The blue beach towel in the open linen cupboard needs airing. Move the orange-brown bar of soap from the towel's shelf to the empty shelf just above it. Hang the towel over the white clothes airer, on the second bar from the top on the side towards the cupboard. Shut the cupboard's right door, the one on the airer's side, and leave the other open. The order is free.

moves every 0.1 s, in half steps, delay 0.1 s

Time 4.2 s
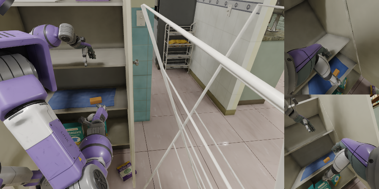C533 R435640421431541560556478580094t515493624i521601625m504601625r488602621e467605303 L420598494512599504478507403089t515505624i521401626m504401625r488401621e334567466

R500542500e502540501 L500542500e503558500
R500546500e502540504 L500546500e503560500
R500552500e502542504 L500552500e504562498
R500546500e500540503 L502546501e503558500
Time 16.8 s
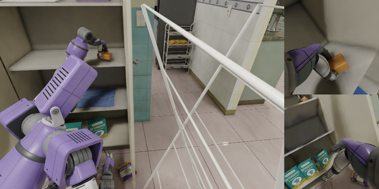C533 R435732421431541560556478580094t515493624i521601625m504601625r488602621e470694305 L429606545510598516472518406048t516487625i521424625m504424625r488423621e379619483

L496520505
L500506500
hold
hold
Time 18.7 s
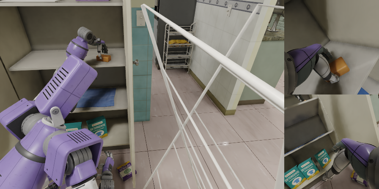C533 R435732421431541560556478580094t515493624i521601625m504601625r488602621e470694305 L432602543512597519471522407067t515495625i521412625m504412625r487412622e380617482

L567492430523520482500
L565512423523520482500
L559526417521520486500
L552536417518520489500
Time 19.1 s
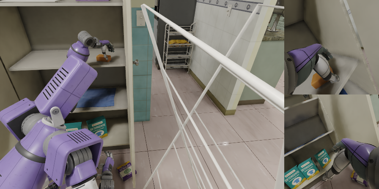C533 R435732421431541560556478580094t515493624i521601625m504601625r488602621e470694305 L447600527528590533463542417067t515495625i521412625m504412625r487412622e380630485

L547548417516518492500
L537562423514514495500
L526574435510510500500
L515588449505506504500t500498500i500501500m500501500r500501500e486560499
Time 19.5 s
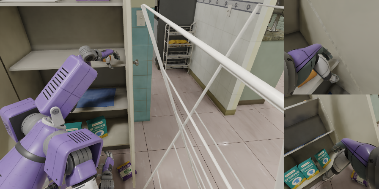C533 R435732421431541560556478580094t515493624i521601625m504601625r488602621e470694305 L456611510537584540456554428067t515495625i521412625m504412625r487412622e380644485

L503596470499500504500t500493500i500504500m500502500e476558499
L493602490496494505500t500499500i500501500m500501500
L487602510494488505500
L484600525491486506500t500502500i500499500
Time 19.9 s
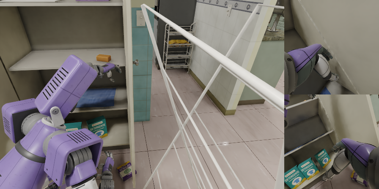C533 R435732421431541560556478580094t515493624i521601625m504601625r488602621e470694305 L456633505534585541456553427062t515491625i521414625m504414625r487412622e375658484

L481596536489484504500
L479590544489482504500r500501500e469538492
L479588552486480505500e470532493
L478582556486480505500t500498500i500501500m500501500r500501500e476528492
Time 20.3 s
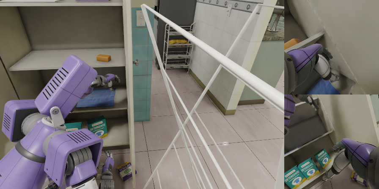C533 R435732421431541560556478580094t515493624i521601625m504601625r488602621e470694305 L452654513526589538464545418064t515493625i521414625m504414625r487413622e368667483

L476582562486480505500t500493500i500504500m500502500
L473578567485478504500t500499500i500501500m500501500
L473570570483478502500t500502500
L472568571482478504500
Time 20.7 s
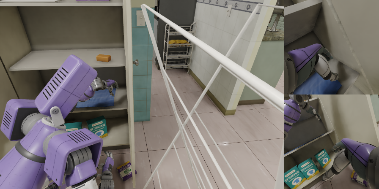C533 R435732421431541560556478580094t515493624i521601625m504601625r488602621e470694305 L447670525519593532475536410058t515489625i521416625m504415625r487413622e366671481

L471564576481478506500
L469558579481478506500
L465552584480478507500
L464544585478478509500e534466511
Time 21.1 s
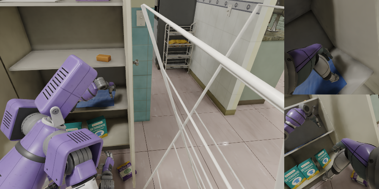C533 R435732421431541560556478580094t515493624i521601625m504601625r488602621e470694305 L439686544509598518492519402062t515492625i521415625m504415625r487413622e369670481

L465534587478480509500e546450512
L468522576482484507500
L476514559486488505500
L487506538492494504500
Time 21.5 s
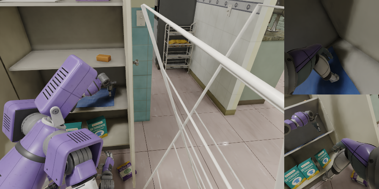C533 R435732421431541560556478580094t515493624i521601625m504601625r488602621e470694305 L431693561502600502505502400062t515492625i521415625m504415625r487413622e380659483

L495500516
hold
hold
hold
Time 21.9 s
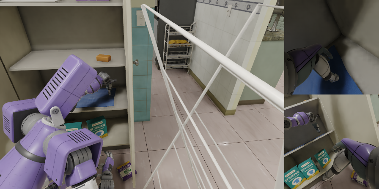C533 R435732421431541560556478580094t515493624i521601625m504601625r488602621e470694305 L430694564500600500507500400062t515492625i521415625m504415625r487413622e382657483

hold
L500502500
L498514503
L495526506500502500500
L496536505
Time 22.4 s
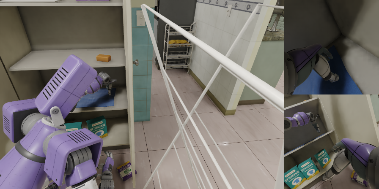C533 R435732421431541560556478580094t515493624i521601625m504601625r488602621e470694305 L430696565500600500506500400062t515492625i521415625m504415625r487413622e382658482

L499538502
L500534500
L499528502
L498518499
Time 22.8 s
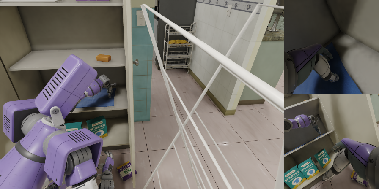C533 R435732421431541560556478580094t515493624i521601625m504601625r488602621e470694305 L429704565500600500506500400062t515492625i521415625m504415625r487413622e383661481

L500508500
L500506500
L500506500
L500506500
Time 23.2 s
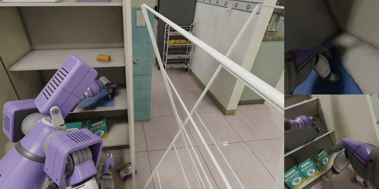C533 R435732421431541560556478580094t515493624i521601625m504601625r488602621e470694305 L429706565500600500506500400062t515492625i521415625m504415625r487413622e383662481

L500506500
L500506500
hold
hold
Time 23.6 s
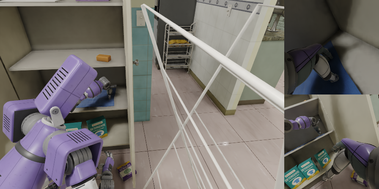C533 R435732421431541560556478580094t515493624i521601625m504601625r488602621e470694305 L429706565500600501506501400062t515493625i521415625m504415625r487413622e383662481

Li500499500
L500506500m500499501
hold
L500508500t500499500i501499500
hold
Lm500498500
Li500499500
hold
Li500498500
hold
Lm500498501
hold
Lt501498499m500498500
Lt500495500i500505500m500505500r500505500
hold
Lt500494500r500505500
Lt500495500i500505500m500505500r500505500
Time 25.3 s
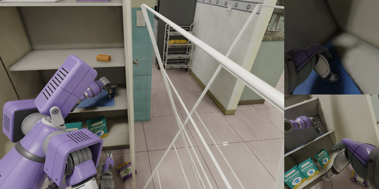C533 R435732421431541560556478580094t515493624i521601625m504601625r488602621e470694305 L429706565500600501506501400057t515490624i521417625m504418625r488418622e383662481

L500510497i500505500m500505500r500505500
Lt500495500i500505500m500505500r500505500
Li500505500m500505500r500505500
Lt500495500i500505500m500505500r500505500
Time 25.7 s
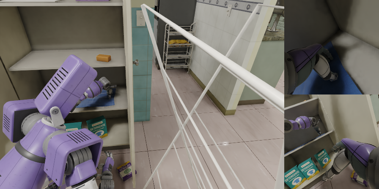C533 R435732421431541560556478580094t515493624i521601625m504601625r488602621e470694305 L429706565500600501506501400050t515487624i521421625m504422625r488424622e383662481

Li500505500m500505500r500505500
Lt500495500i500505500m500505500r500505500
Li500506500m500505500r500505500
Lt501494500m500505500r500505500
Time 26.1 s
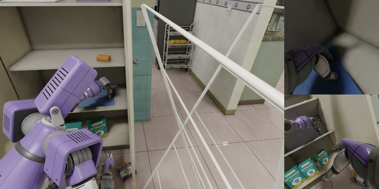C533 R435732421431541560556478580094t515493624i521601625m504601625r488602621e470694305 L429706565501600501506501400046t514486624i521424626m504425625r488430622e383662481

Li500506500m500506500r500505500
L500508497t501494500i500507500m500506500r500506500
L500510497t500494500i500507500m500506500r500506500
Lt500494499i500508499m500506499r500506500
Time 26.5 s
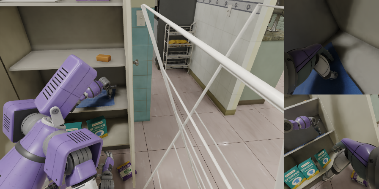C533 R435732421431541560556478580094t515493624i521601625m504601625r488602621e470694305 L429706565500600501506501400038t515482625i521429626m504430626r488435622e383662481

Lt500493499i500509499m500506499r500506499
Li500509499m500506499r500507499
Lt500498500i500503499m500506500r500506499
Lt500499500m500505500r500506500
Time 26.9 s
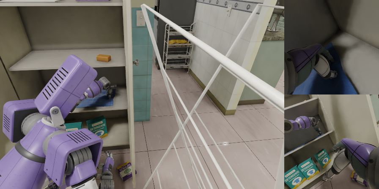C533 R435732421431541560556478580094t515493624i521601625m504601625r488602621e470694305 L429706565500600501506501400031t515480624i521434626m504435625r487441622e383662481

Lm500506500r500506500
Lm500506500r500505500
Lt500497500i500499500m500501499
Lt501484497i500506498m501504497r500495500
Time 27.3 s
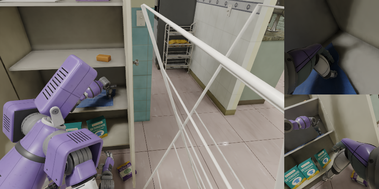C533 R435732421431541560556478580094t515493624i521601625m504601625r488602621e470694305 L429706565500600501506501400028t515480625i521435625m503439626r487448622e383662481

Lt502472492i500513496m501508496
L500508500t503464487i499518494m501511496
Lm500509497r501500500
L501504498t502482493i500512496m500507498r500503500
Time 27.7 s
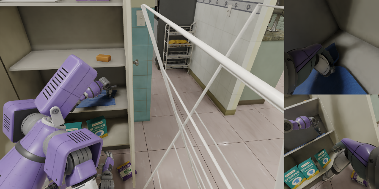C533 R435732421431541560556478580094t515493624i521601625m504601625r488602621e470694305 L429707565500600501506500400000t516458619i520444623m504446622r487443622e383662481

Li500513496m500506499r500504500
L500504500t502490496i500512496m500506499r500504500
Lt502488495i499514495m500507499r500505500
Lt503487494i499514494m501507498
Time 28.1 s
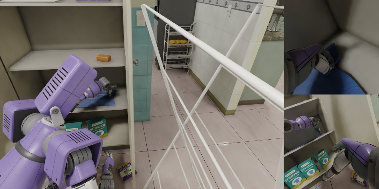C533 R435732421431541560556478580094t515493624i521601625m504601625r488602621e470694305 L429707565500600501506501400000t515452618i521447623m504451623r488447622e383662481

Lt503486494i498515494m501507498r500504499
Lt503485493i497515494m501507497r500503499
L504494495t499511506i499497502m499498502r500503500
L502472491499502502500t500508506i501502501m500501502
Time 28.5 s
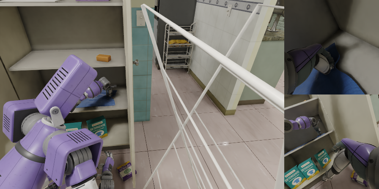C533 R435732421431541560556478580094t515493624i521601625m504601625r488602621e470694305 L429707565501600501506501400000t515452619i518446625m504453623r487451621e383662481

L507452478502508501500t500506505
L516440455507516500500t499501502i501506499
L522448434507522500500t499496501i500506499
L519464437506522499500t499495500i500506499
